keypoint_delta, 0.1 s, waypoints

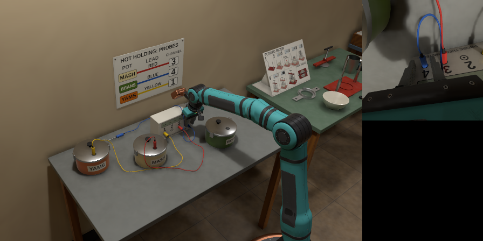R 92 1165 1555, -14 97 19, -80 0 -60, 33. Base. Camera 1234, 2 59 80, 100 -4 0

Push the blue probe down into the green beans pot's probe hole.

R504458495500500498500500498 B500500500
